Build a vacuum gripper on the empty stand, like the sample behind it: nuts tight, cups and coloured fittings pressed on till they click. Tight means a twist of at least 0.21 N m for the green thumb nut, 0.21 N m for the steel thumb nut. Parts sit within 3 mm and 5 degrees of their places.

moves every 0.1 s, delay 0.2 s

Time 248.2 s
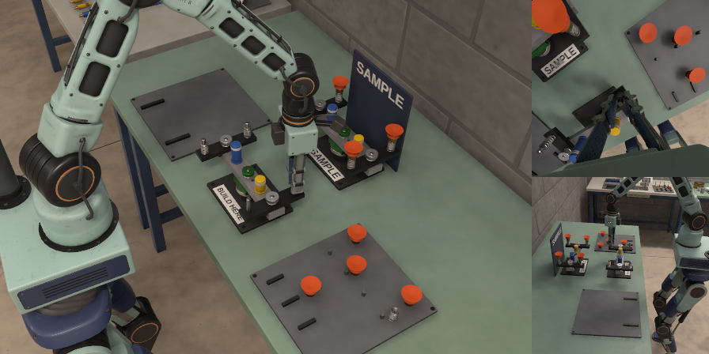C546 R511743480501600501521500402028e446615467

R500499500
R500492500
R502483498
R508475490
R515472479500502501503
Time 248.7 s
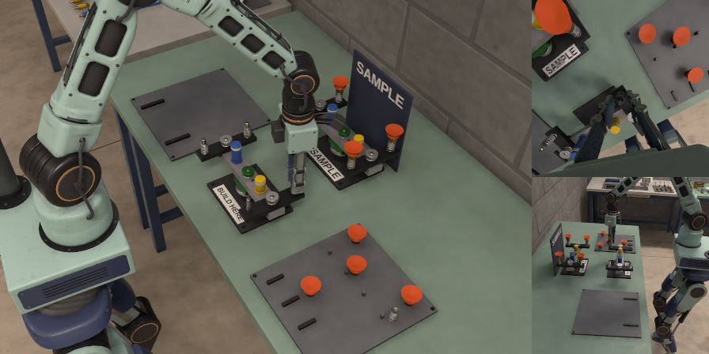C546 R512738479501600501522501402029e444614466

R525482465500504501500
R532497454499504500500
R536505450499504500500
R535505450500505500500
R535505449500505500500
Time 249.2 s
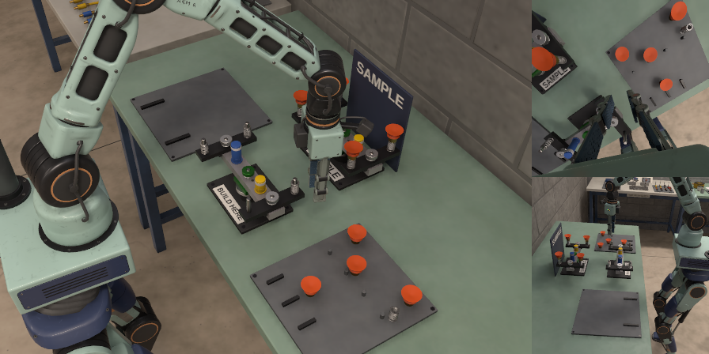C546 R526733460501600500516500401032e451616460

R536506449500505499500
R536506451500504499500
R535505451500504499500e531525483
R536507449499505499500e532528481
R535511452499505499500e531530477
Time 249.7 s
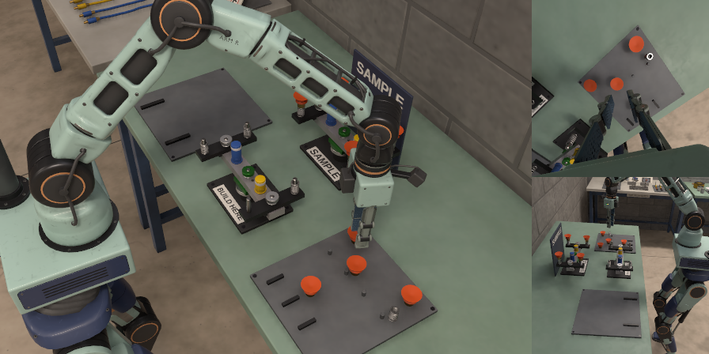C546 R546735432500600501507501400032e469627450

R528521461500504499500e528531479
R520531471
R513533483499501499500
R506531493
R501524499
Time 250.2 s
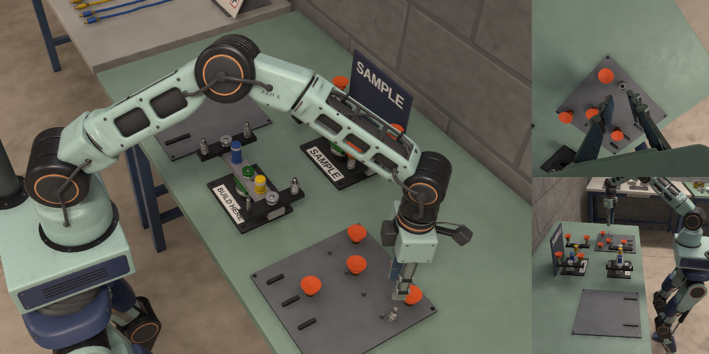C546 R560749413500600500501500400032e483644440

R500517501
R500508501
R500504501
R500502500
R500501500
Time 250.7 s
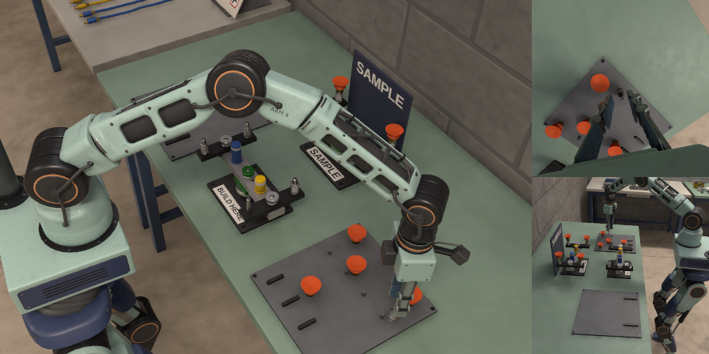C546 R560756413501600500501500400032e485648440

hold
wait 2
R500506500
R500512500
R500515500
R500515500
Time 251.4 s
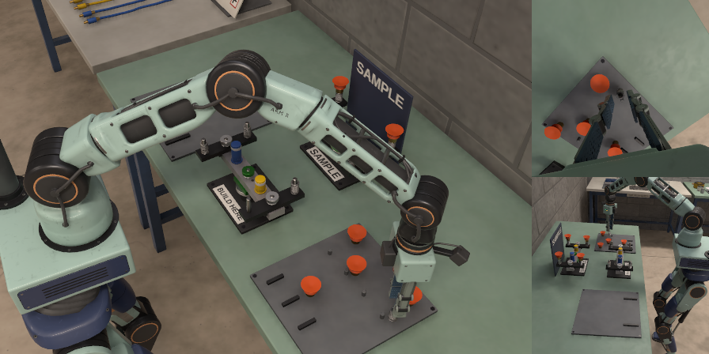C546 R560758413501600500501500400032e486649440

R499513500
R500509500
R500504500
hold
hold
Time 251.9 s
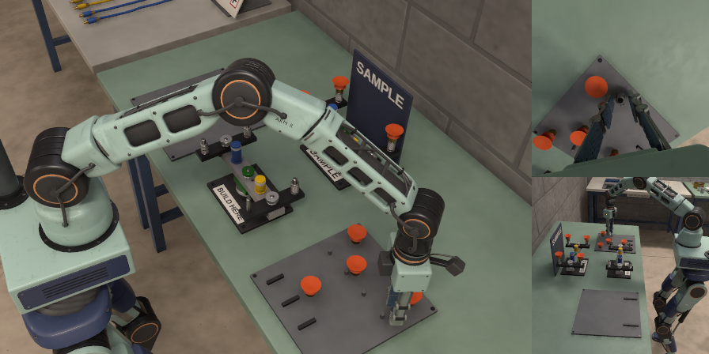C546 R560764413501600500501500400032e487652439

R500500500501501500483
hold
R500500500500500500500
hold
hold
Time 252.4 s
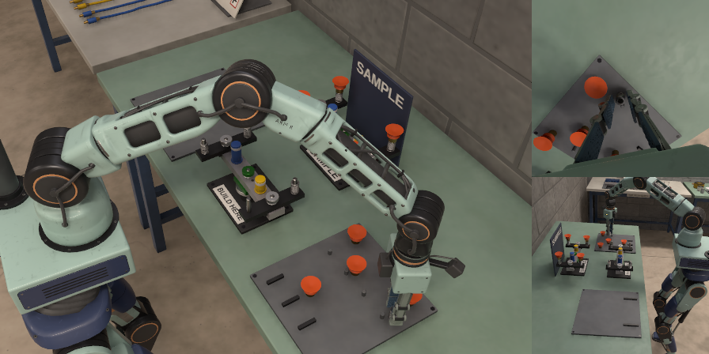C546 R560765413501600500500500400020e487652439

hold
R500492500
R498483502
R489475508
R478470515
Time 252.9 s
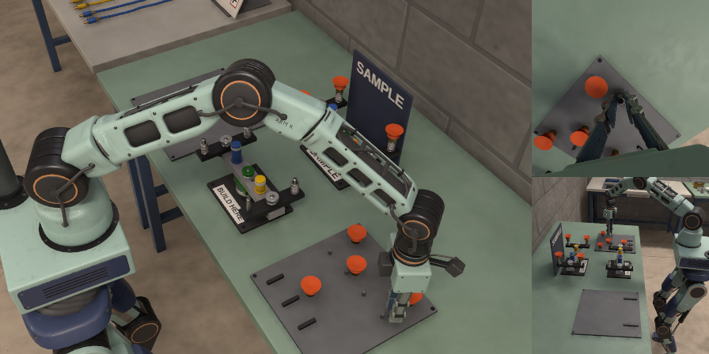C546 R560762413501600500500500400019e486649440

R467472524
R458478530
R454480533
R455481532
R455481533
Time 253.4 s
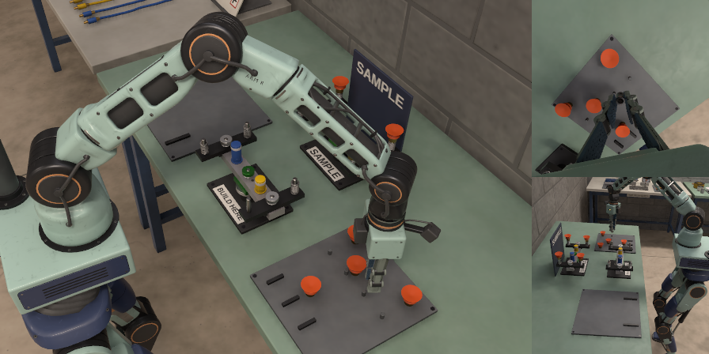C546 R541747426502600500500500400019e470628449

R455481533e460472515
R454480533e458474512
R455481532
R455481532
R456481532
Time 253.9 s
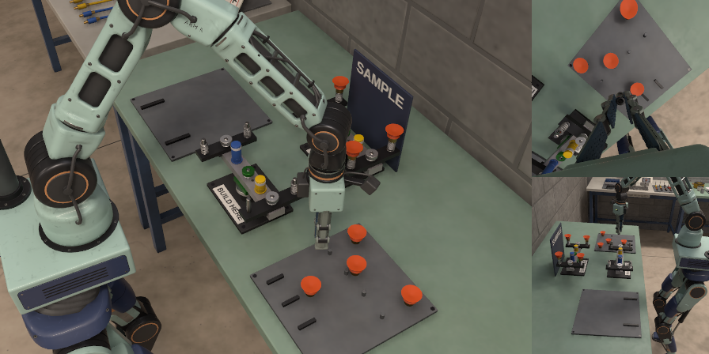C546 R515737445502600500500500400019e446612455

R458482531
R460483529
R465485525
R472489520
R480497515
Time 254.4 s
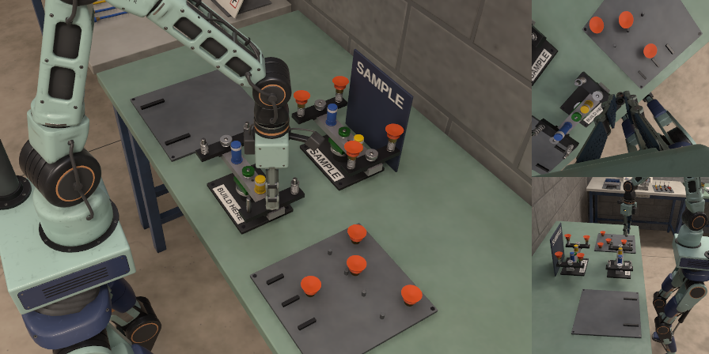C546 R494728459502600500500500400019e424603448

R487506510
R493511505
R498512502
R500508500
R500504500
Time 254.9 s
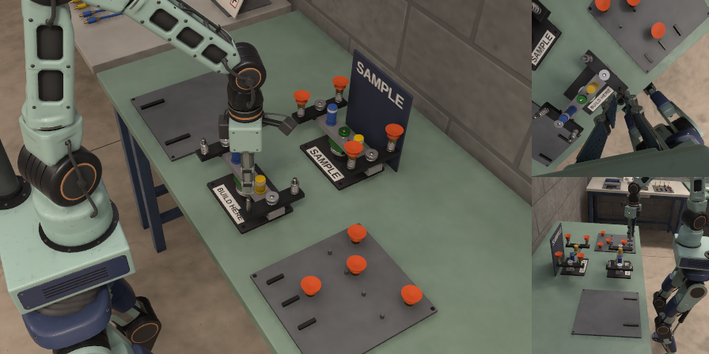C546 R486729465501600500500500400019e422602448

R500502500
hold
hold
hold
hold
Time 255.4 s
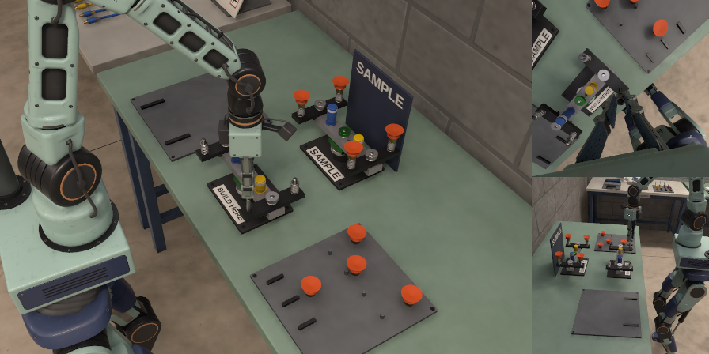C546 R486731465501600500500500400019e422602449

R500502500
R501504499
R501506499
R500508500
R500512501
R500516500
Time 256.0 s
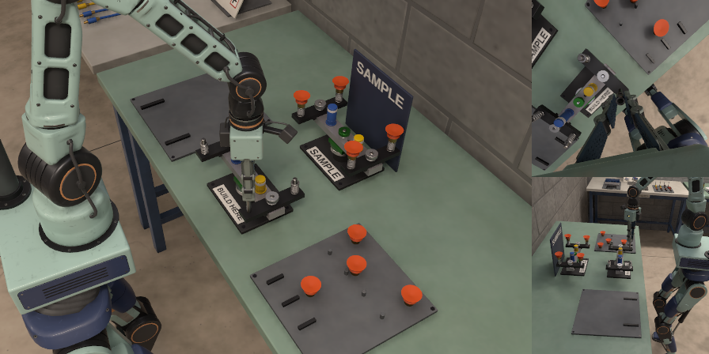C546 R486734465501600500500500400019e424603450

R500518500
R500517500
R500513500
R500508500
hold
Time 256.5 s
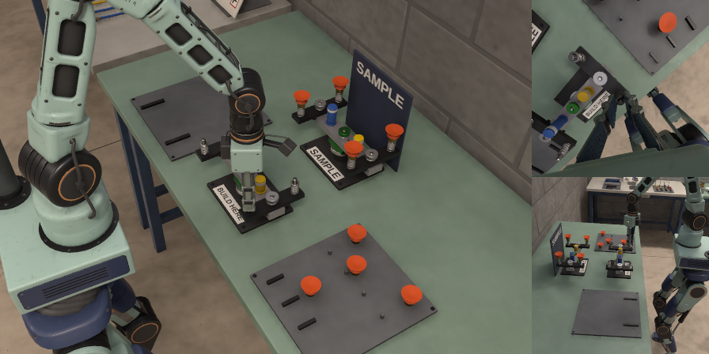C546 R486743465501600500500500400019e430605455

hold
hold
R500500500500500500510
hold
hold
hold
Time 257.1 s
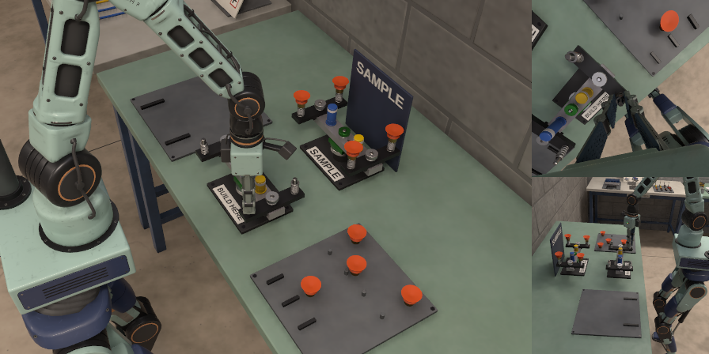C546 R486743465501600500500500400025e431606456

R500496500
R501488500
R508483500500500500524
R520483499
R536490498
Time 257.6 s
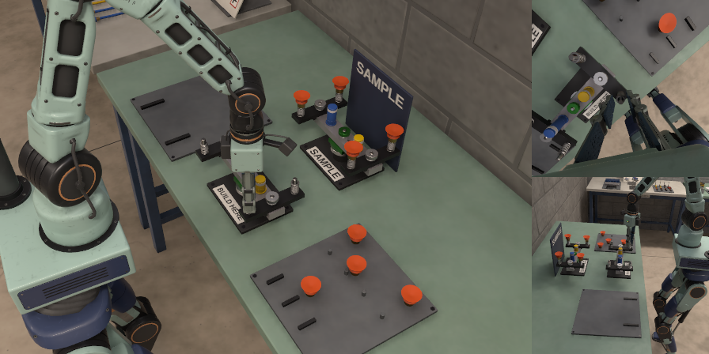C546 R488739465501600501500501400029e428605454

R550501497
R558509496
R560511496
R560510497e543528515
R560510497
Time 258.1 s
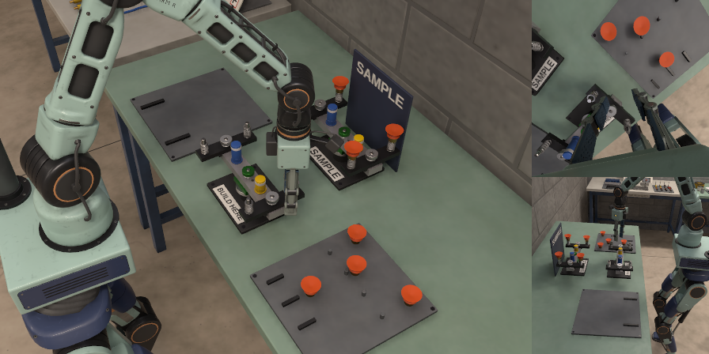C546 R518739464500600500500500400053e447614461

R557512497
R550514496
R539517497
R523523499
R510524500
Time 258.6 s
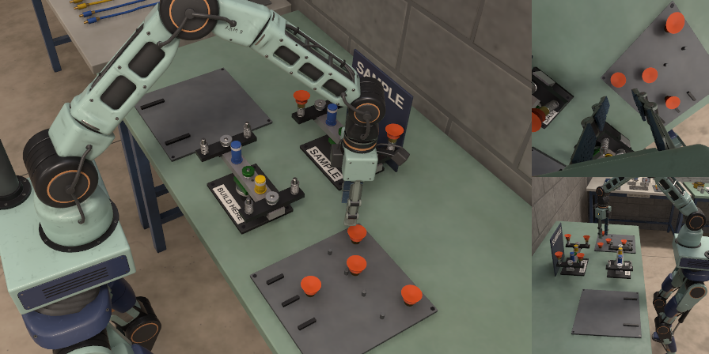C546 R544748462499600500500500400053e468631464

R503519500
R501511500
R500506500
R499503500
hold
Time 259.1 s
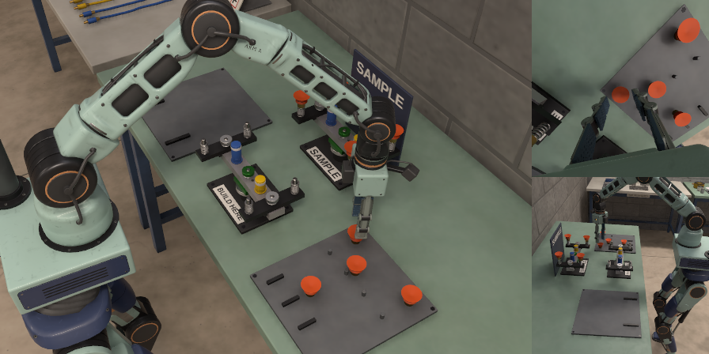C546 R546755462500600500500500400053e473637465

hold
hold
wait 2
R500506500
R500512500
R500516500
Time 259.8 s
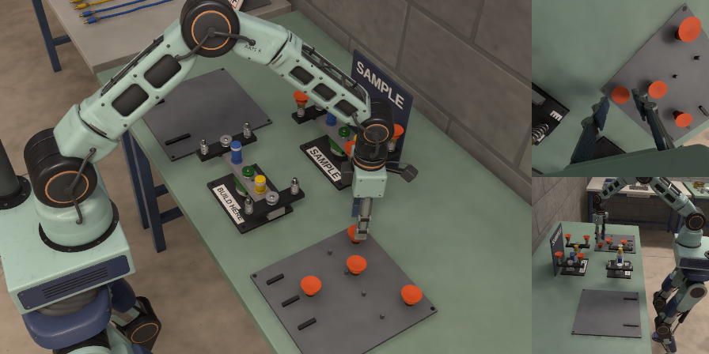C546 R546757462501600500500500400053e473637465

R499516501
R500513501
R500509500
hold
hold
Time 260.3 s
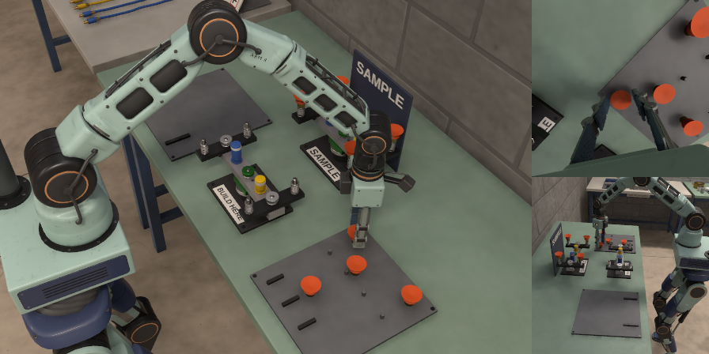C546 R546764462501600500500500400053e475641465

R500500500500500500487
R500500500
hold
hold
R500500500500500500497
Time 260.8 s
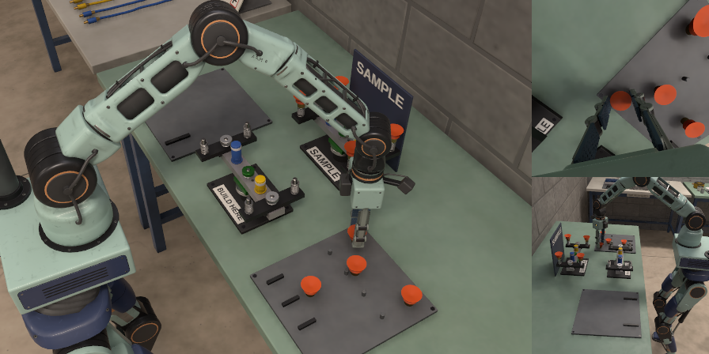C546 R546764462501600500500500400040e475641465

hold
R500500500500500500490
hold
R500500500500500500505
hold
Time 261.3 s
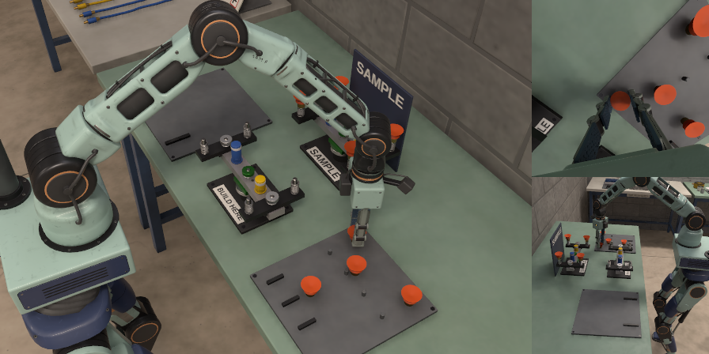C546 R546764462501600500500500400035e476641465

R500500500500500500505
hold
hold
hold
hold
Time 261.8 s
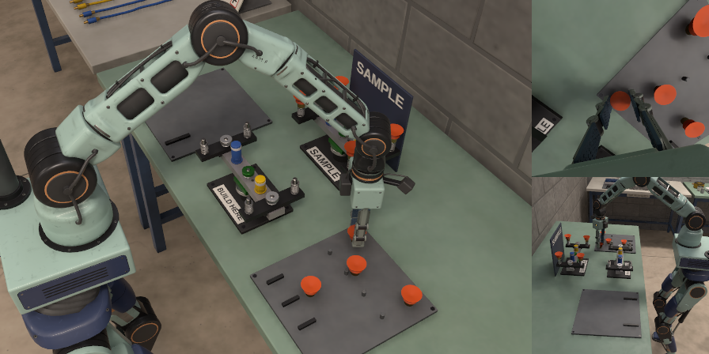C546 R546764462501600500500500400039e476641465

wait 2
R500492500
R499482501
R496466504
R493455508
R485450516
R477454523
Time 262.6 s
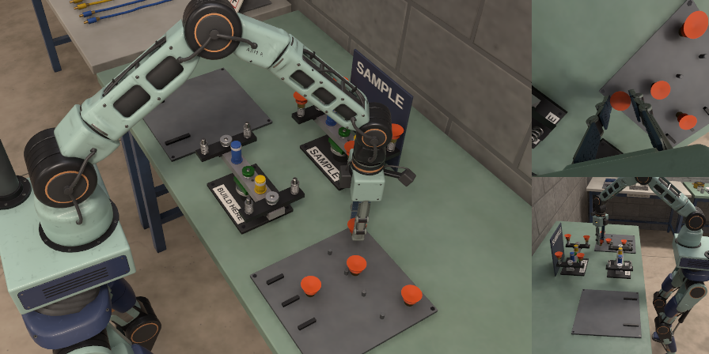C546 R544750464501600500500500400040e469633465

R470462532e465474512
R465472537
R462480541
R460485543
R460487543500501501500
